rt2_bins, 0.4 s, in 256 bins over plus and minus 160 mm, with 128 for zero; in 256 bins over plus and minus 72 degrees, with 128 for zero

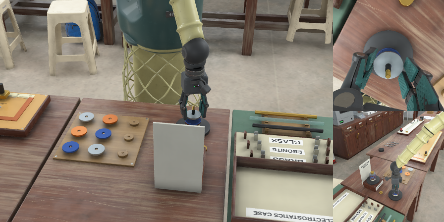R 756 -41 77, 0 0 -100, 0 -100 0, 53. Base. Camera 1991 -374 935, -82 16 -56, 19 98 0

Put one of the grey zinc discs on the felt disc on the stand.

0 128 128 116 128 128 128 90 128 128 128
